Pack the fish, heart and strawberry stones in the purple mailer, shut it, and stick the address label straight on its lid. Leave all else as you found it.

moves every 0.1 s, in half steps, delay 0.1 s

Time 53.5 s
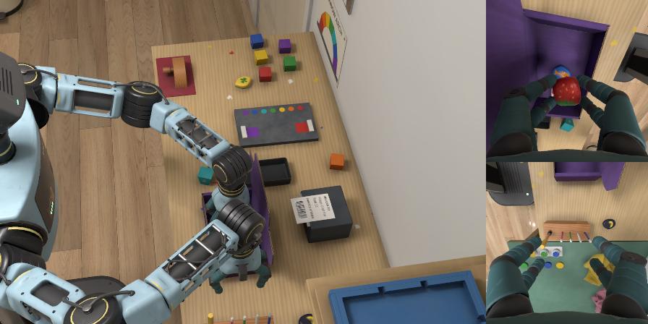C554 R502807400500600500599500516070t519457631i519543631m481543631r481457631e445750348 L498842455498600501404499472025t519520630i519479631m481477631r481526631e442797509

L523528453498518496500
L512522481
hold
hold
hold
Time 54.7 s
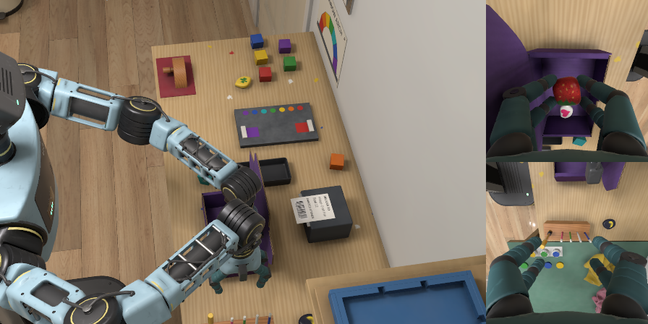C554 R502807400500600500599500516070t519457631i519543631m481543631r481457631e445750348 L503846446500600500402500482025t519520630i519479631m481477631r481526631e442794494

hold
L497520498
L496542495
L496566495
L498578499
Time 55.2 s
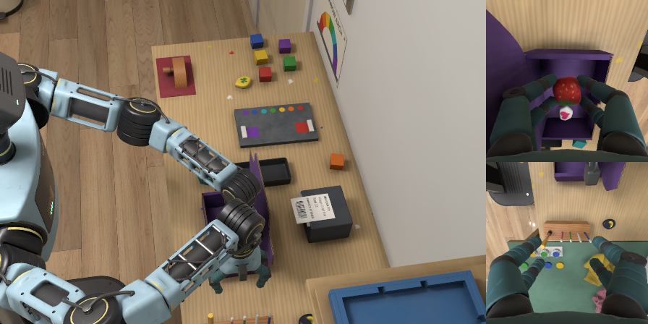C554 R502807400500600500599500516070t519457631i519543631m481543631r481457631e445750348 L503850446500600500402500482025t519520630i519479631m481477631r481526631e442795493

L497578501
L496568502
L496552502501502498500
L496536502
L496518502
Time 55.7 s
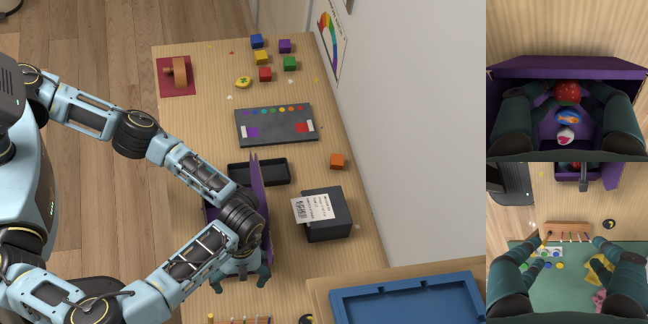C554 R502807400500600500599500516070t519457631i519543631m481543631r481457631e445750348 L503866445500600500402500482025t519520630i519479631m481477631r481526631e440800488

L497506501
hold
hold
hold
Rt500505500i500494500m500494500r500506500 Lt500496499i500510497m500508497r500489497
Rt500512500i500488500m500488500r500512500 L498494503t500499499i500503499m500503499r500496499
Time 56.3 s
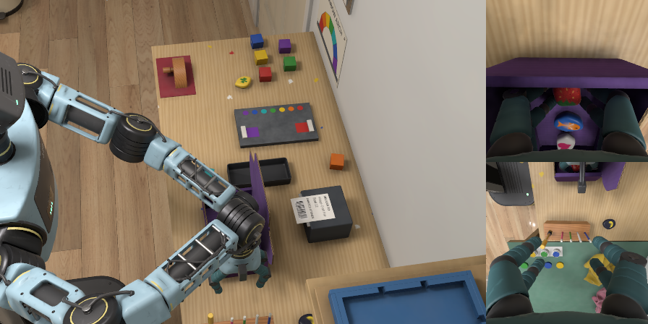C554 R502807400500600500599500516070t519457631i519543631m481543631r481457631e445750348 L503868445500600501401501483025t519520630i519479631m481477631r481526631e439801486

Ri500488500m500488500r500512500 L496476502t500501500i500499500m500499500r500501500
R500498504t500512500i500488500m500488500r500512500 L496452502t500503500i500497500m500497500r500503500e510482521
R510502521504500500500t500512500i500488500m500488500r500512500 L496418502t500505500i500495500m500495500r500505500
R526506541512500500500t500508500r500508500 L494396506t500510501i500490500m500492501r500508500
R546512565521500501500t500504499i500493499m500493499r500507499 L483392523496500500500t500508501i500492500m500494501r500503500
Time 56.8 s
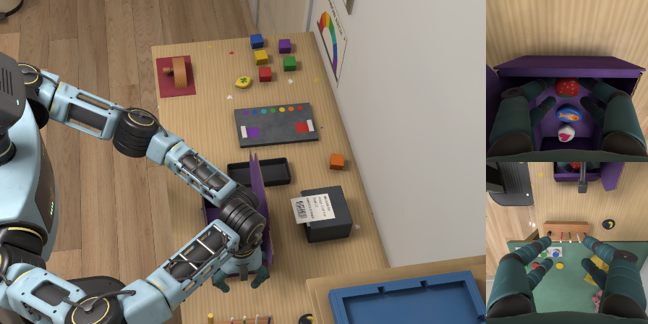C554 R503807401500600501599500516039t519473631i519528631m481528631r481472631e446750349 L503861445501600501401501483031t519523630i519476631m481474630r481529631e441799490

R562516582525500502500t500503500i500496500m500496500r500504500 L473400547493500500500i500495500
R568518593529500502500t500504499i500496499m500496499r500504499 L458418573488500500500r500498500
R567518595528500501500t500507498i500492498m500492498r500508498 L450432594487500499500e485510635
R555516580523500501500t500501500i500498500m500498500r500502500 L446444608485500498500
R542510560519500500500t500503500i500494499m500494499r500506499 L450450613487500499500
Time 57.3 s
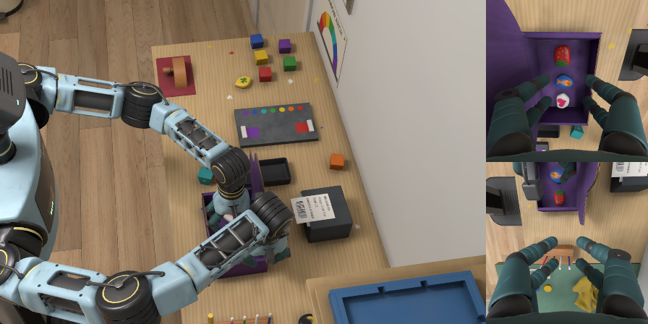C554 R516811418497598519599500517022t519481630i519519630m481520630r481481630e456756362 L497840456503600494401502483046t519531631i519469631m481469631r481532631e441797512

R523506534513500499500t500498501i500503501m500503501r500497501 L459452616486500500500
L471454617486500500500
L489452618484500499500
L506452618485500498500
Rt500499500 L529450614487500499500
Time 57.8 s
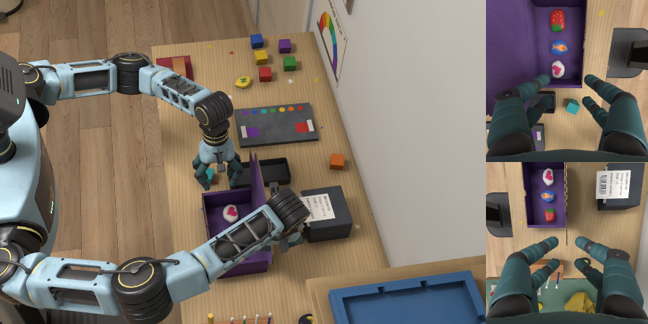C554 R522813426497596528599499517022t519481631i519519631m481520631r481481631e459759369 L490829481505598483401502483046t519531631i519469631m481469631r481532631e431799538

L549450605487500499500
L565450591489500498500
L572454577489500498500
L563462557492500497500
L548472540
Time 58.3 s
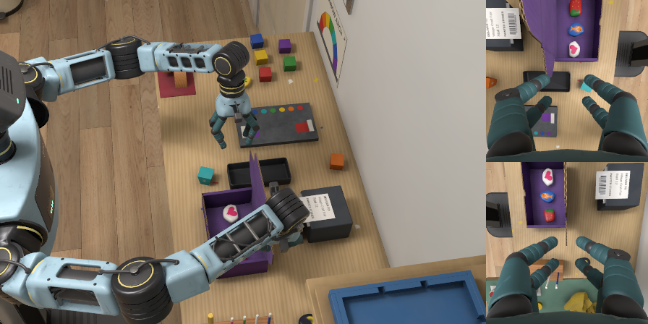C554 R522813427497596527599498517024t519480631i519520631m481520631r481480631e459759369 L501818503506596472401501483046t519531631i519469631m481469631r481532631e430792543

L527484522499500497500
hold
L502498501
hold
hold
